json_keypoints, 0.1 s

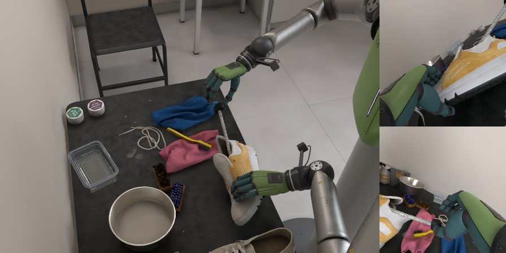R 491 -134 175, 27 48 -84, 75 44 49, 43, tips 15 18 125, 21 75 125, 4 76 125, -12 76 122, -27 79 109. L 380 132 74, 45 2 -89, -89 -10 -45, 71, tips 14 -2 125, 21 -89 126, 4 -85 126, -12 -83 122, -28 -85 109. Camera 462 805 1101, 9 -66 -75, -99 -13 0
{"right": {"points": [458.2, -191.3, 275.6, 467.0, -148.1, 159.6, 514.1, -120.4, 190.6], "thumb": [15.3, 17.6, 124.7], "index": [21.0, 75.3, 125.4], "middle": [4.1, 75.7, 124.9], "ring": [-12.4, 76.3, 121.8], "little": [-27.4, 78.8, 109.2]}, "left": {"points": [326.2, 129.9, 181.5, 339.7, 127.7, 54.0, 420.2, 136.3, 94.6], "thumb": [14.4, -1.7, 125.5], "index": [21.0, -89.3, 125.7], "middle": [3.6, -85.3, 125.8], "ring": [-12.2, -83.4, 121.8], "little": [-27.8, -85.0, 108.9]}}

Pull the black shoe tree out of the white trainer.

{"right": {"points": [458.8, -190.9, 275.2, 467.7, -147.8, 159.3, 514.6, -120.2, 190.1], "thumb": [15.2, 17.8, 124.7], "index": [21.0, 75.5, 125.4], "middle": [4.1, 75.8, 124.9], "ring": [-12.4, 76.2, 121.8], "little": [-27.3, 78.6, 109.3]}, "left": {"points": [327.7, 132.5, 176.9, 348.8, 131.5, 52.8, 415.9, 138.6, 87.3], "thumb": [12.3, -22.5, 126.4], "index": [20.8, -70.5, 125.1], "middle": [4.2, -72.0, 122.8], "ring": [-11.7, -77.2, 121.7], "little": [-27.9, -85.0, 108.9]}}
